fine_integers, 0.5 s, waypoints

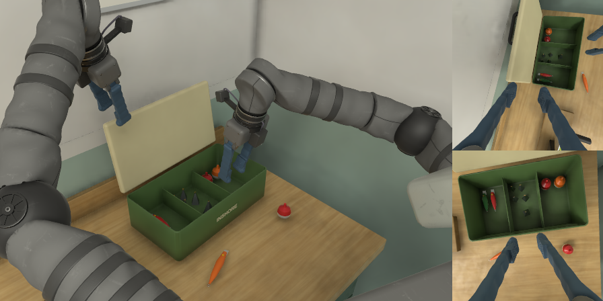R 611 50 188, 22 11 -97, 46 -89 0, 37. L 681 293 359, 35 -20 -91, -86 -45 -23, 43. Camera -104 371 773, 76 -32 -56, -38 -93 2
61146,4992,18752,-29728,-7180,-3667,3660,68061,29307,35878,-25798,16438,-6446,4293

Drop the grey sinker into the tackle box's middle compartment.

61155,4987,18738,-29732,-7184,-3665,3660,67841,29266,35934,-25864,16490,-6376,4293
